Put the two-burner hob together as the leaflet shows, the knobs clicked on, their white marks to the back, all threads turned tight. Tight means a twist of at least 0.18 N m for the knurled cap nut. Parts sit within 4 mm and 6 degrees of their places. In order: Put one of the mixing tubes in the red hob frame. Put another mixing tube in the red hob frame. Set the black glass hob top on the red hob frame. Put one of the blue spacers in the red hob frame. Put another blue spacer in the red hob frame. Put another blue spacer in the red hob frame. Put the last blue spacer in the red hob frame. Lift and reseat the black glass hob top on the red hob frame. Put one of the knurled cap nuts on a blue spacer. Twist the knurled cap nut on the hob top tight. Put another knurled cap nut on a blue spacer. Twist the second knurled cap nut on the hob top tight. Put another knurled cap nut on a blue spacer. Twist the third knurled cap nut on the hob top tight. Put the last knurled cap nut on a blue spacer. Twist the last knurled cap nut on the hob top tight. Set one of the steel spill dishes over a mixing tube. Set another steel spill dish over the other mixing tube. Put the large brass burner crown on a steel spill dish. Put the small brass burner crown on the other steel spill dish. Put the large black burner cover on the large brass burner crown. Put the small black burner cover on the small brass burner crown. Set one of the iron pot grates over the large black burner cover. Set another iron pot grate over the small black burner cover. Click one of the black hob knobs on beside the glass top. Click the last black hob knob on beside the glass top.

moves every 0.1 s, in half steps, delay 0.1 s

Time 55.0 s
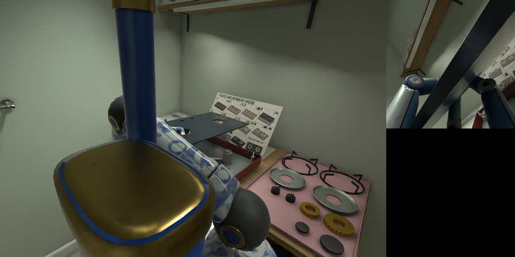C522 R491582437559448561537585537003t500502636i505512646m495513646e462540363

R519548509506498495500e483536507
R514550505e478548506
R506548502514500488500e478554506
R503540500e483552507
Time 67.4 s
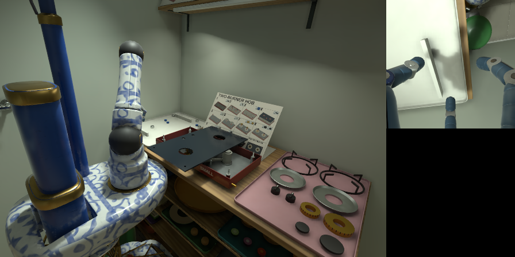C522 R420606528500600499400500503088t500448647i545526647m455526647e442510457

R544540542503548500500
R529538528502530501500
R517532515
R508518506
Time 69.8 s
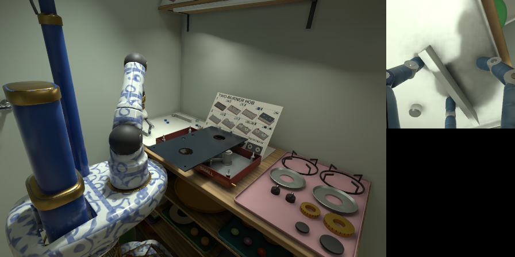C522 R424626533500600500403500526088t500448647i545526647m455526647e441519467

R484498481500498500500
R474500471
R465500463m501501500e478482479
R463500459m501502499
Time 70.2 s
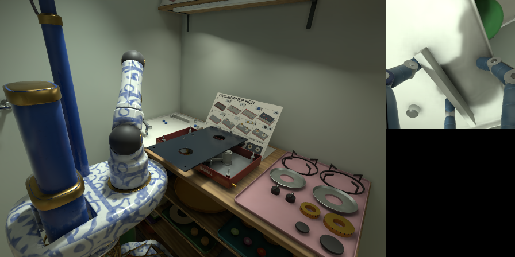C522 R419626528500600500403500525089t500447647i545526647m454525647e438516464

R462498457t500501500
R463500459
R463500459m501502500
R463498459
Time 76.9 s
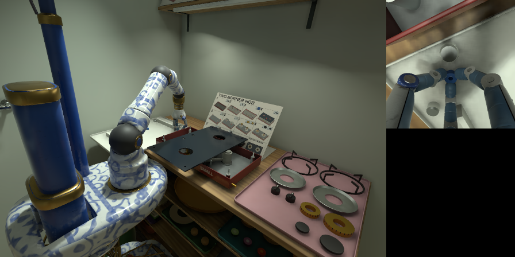C522 R483628546500600500401500514015t500485646i514508646m487508646e467531473

R500452500
R501426498
R502410497
R511406488500502500500
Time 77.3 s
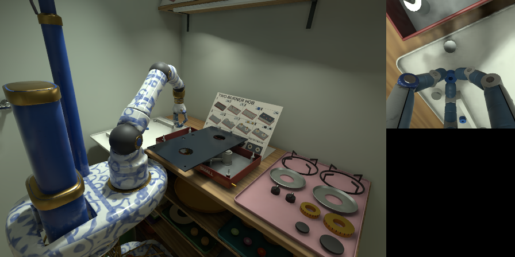C522 R484610546500600501401500514015t500485646i514508646m487508646e466525469

R522414476500506500500e496466472
R536440464499518502500e498470472
R543466457499530502500e506472472
R552484452500536500500e512474469
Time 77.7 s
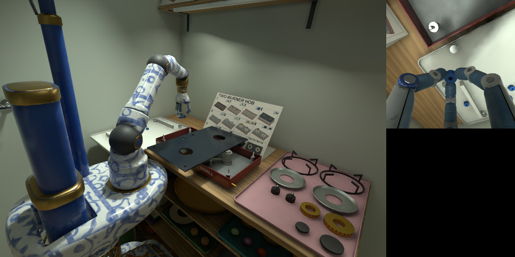C522 R491599539500600501404500527015t500485646i514508646m487508646e466518462

R558494444498536499500
R563498440498534499500
R563498440500534500500
R563498440499536502500
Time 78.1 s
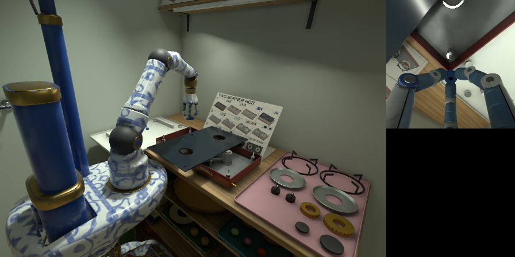C522 R506598524500600501417500555015t500485646i514508646m487508646e470513455

R563500440500536500500
R563502440500534500500
R562500439500536500500
R562498441500536500500
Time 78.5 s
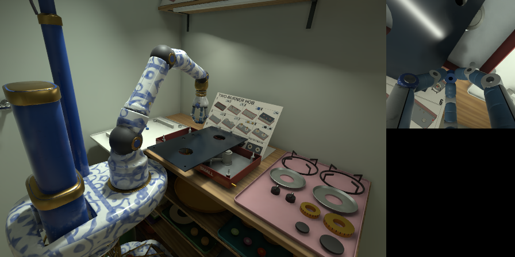C522 R519598513500600501433499574015t500485646i514508646m487508646e473510449

R563500440498534499500
R565500438497534500500
R563498440500536500500
R563500440500536500500
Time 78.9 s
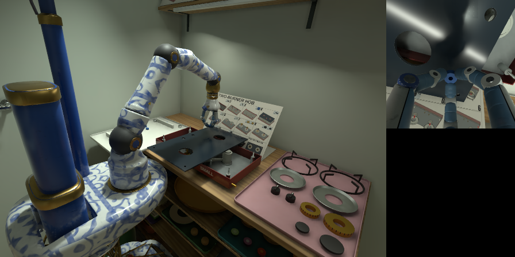C522 R535598498500600500458500591015t500485646i514508646m487508646e477509445

R562500439500534500500
R563500440498534499500
R563498440498536499500i494496497m505496497
R563500440500536500500e522510494
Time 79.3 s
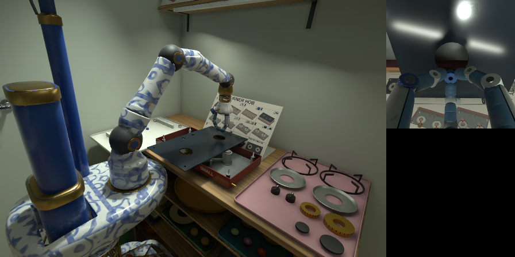C522 R547598486500600500481500598015t500485646i514508646m487508646e483510442

R562500441501534498500
R561500440500534497500
R562500439498536499500
R563500440500536500500
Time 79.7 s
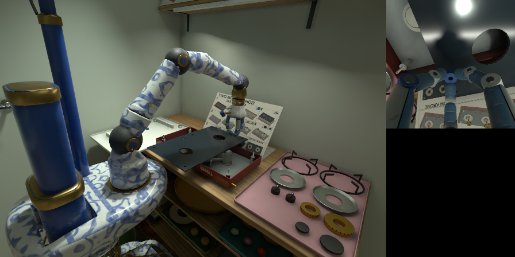C522 R561598472500600500508500600015t500485646i514508646m486507646e489513440

R563500440500536500500
R562500441501534498500
R557500445501534498500
R551502450498532499500
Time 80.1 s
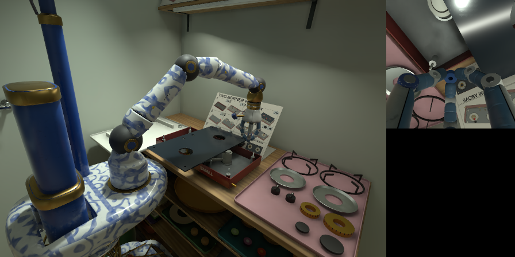C522 R575598459500600500535500594015t500485646i514508646m486507646e498519437

R544506460500528500500
R530516472501516498500
R519522481500506497500
R507514493
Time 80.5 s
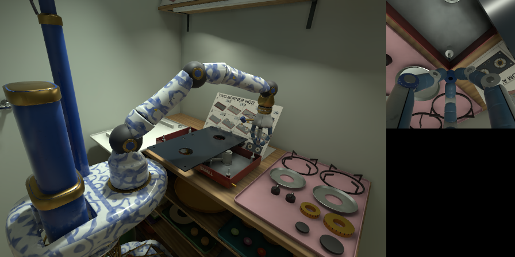C522 R582602453500600500548500588015t500485646i514508646m486507646e503524436

hold
hold
hold
R487508501t500506497i492495496m507496497
R477514501t500509496i489493494m510494495
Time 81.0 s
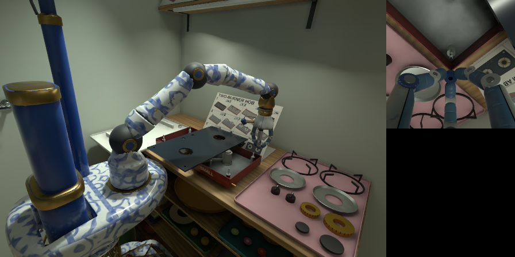C522 R582603452500600500548500588015t500485646i514508646m486507646e503523436

R476514500
R480514500m510493495
R490514500i489493494
R496512499
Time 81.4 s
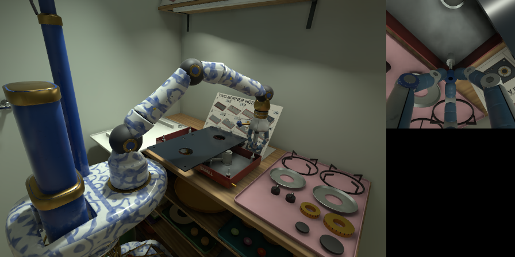C522 R577606453501600500548500588014t500485646i514507646m487507646e500520436

hold
R500502500
hold
hold
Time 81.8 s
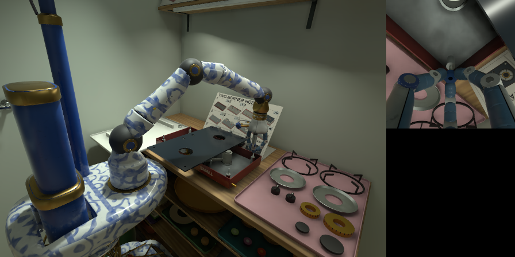C522 R577607453501600500548500588014t500485646i513507646m487507646e500521436

hold
R500502500
R500506500
R500508500
R500508500
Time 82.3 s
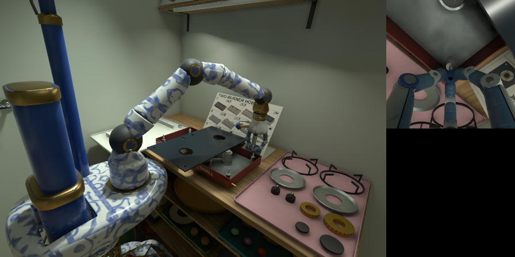C522 R577609453500600500548500588014t500485646i513507646m487507646e500521436

R500508500
R500508500
R500510500
R500510500
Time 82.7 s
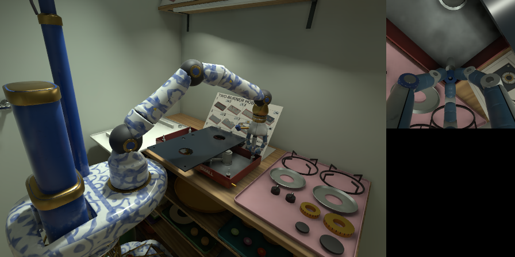C522 R577611453500600500548500588014t500485646i513507646m487507646e501522437

R500510500
R500510500
R500510500
R500510500
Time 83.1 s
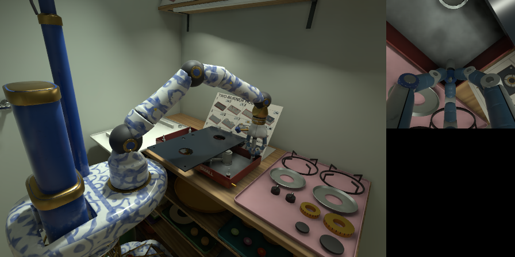C522 R577613453500600500548500588014t500485646i513507646m487507646e501522437

R500510500
R500508500i490492494m511494495
R500504500
hold
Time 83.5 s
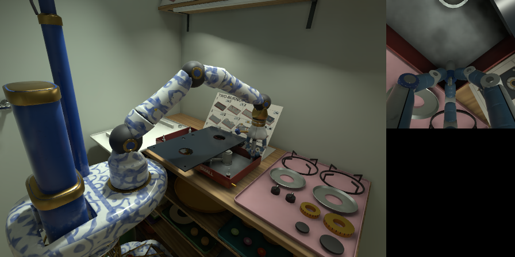C522 R577615453500600500548500588014t500485646i514506646m487507646e502523437

hold
Rt500505498i494497497m505497497
Rt500501500i499500500m499500500
Rt500499500i501501500
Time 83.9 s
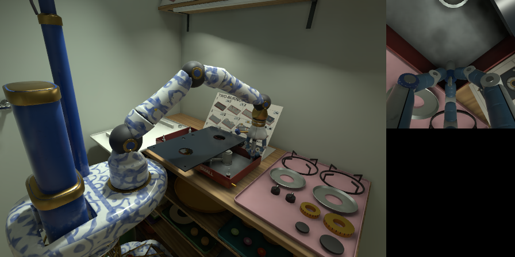C522 R577615453500600500548500588015t500484647i514507646m487508647e502523437

Rt500498500i501501500m499501500
Rt500498500i502501500m499501500
Rt500497500i502501500m498501500
Rt500497500i503501500m497502500
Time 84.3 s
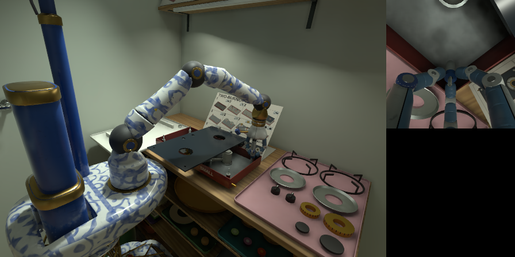C522 R577615453500600500548500588020t500481647i516508646m485509647e502523437

Rt500497500i502502500m496502500
Ri502502500
hold
Rt500499500
hold
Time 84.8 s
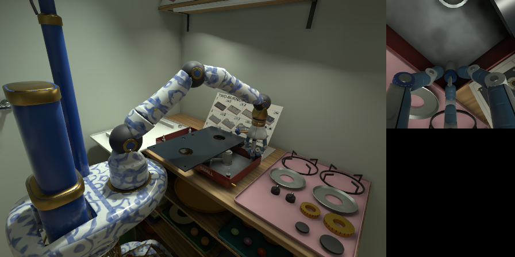C522 R577615453500600500548500588027t500478647i519510646m481511647e502523437

hold
R498478499
R496454502t500499500i501501500m499501500
R478440514500498500500
R457440528502494501500e458464507
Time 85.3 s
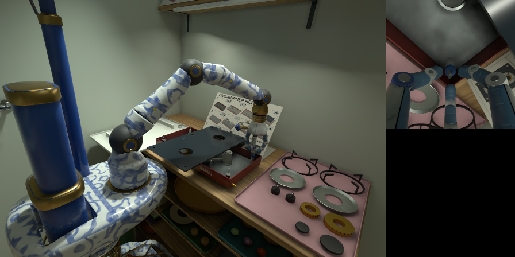C522 R574605455501600500547500589029t500477647i520511646m480511647e498519436

R437460543502492501500
R424484554499490502500
R416494558499490502500
R415498559500490500500
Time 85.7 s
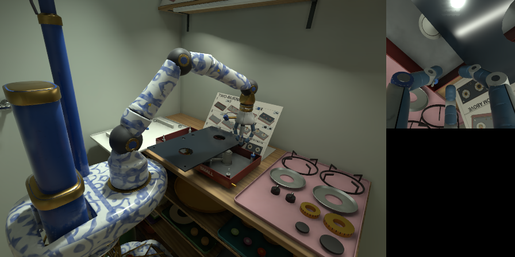C522 R559601465501600500541500591030t500477647i520511646m480511647e486511438

R418498559500490500500
R418498559500490503500
R416498558500490503500
R416498558499490502500
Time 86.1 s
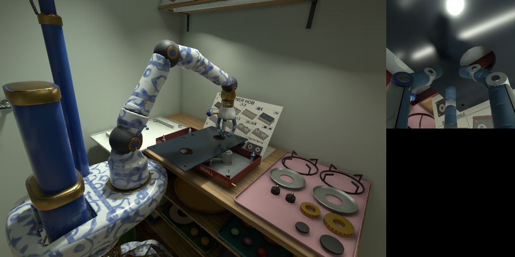C522 R540600478501600500534500594030t500477647i520511646m480512647e475505439

R418498559499490502500
R418500559502490501500
R415498559502490501500
R416496558500490503500
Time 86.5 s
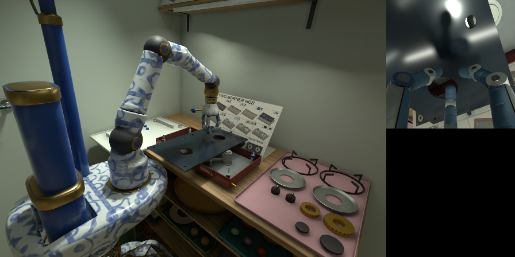C522 R519600493501600500525500597030t500477647i520511646m480512647e467503440

R418498559500490503500
R418500559500490500500
R416498558500488500500
R419498557502490501500
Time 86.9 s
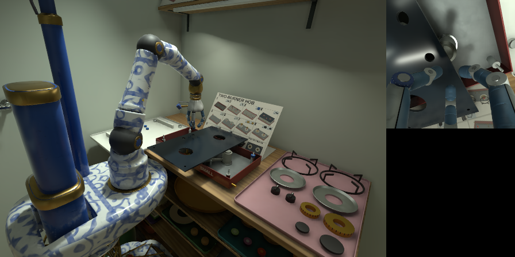C522 R500600506501600500517500599030t500477647i520511646m480512647e461502442

R418498559502490501500e472506522
R416498558502490501500
R416498558500490500500
R418498559500490500500
